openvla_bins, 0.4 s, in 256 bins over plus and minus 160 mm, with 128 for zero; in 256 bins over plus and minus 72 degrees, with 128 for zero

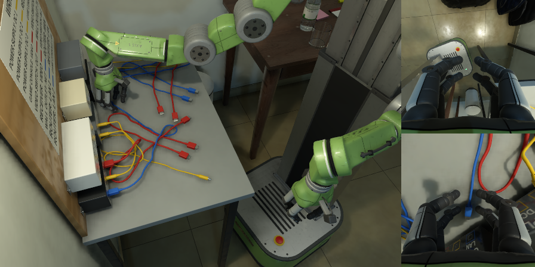R -309 -114 1141, 0 63 78, -46 69 -56, 28, tips 18 -22 147, 18 22 147, -18 22 147, -18 -23 147. L 270 207 849, -1 63 78, -98 15 -13, 20, tips 18 18 147, 18 -18 147, -18 -18 147, -18 18 147. Base. Camera 841, 0 -63 -78

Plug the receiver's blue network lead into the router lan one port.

128 133 133 128 128 128 57 128 128 128 128 128 128 128 128 128 128 128 128 128 128 128 128 128 128 40 128 128 128 128 128 128 128 128 128 128 128 128 128 128 128
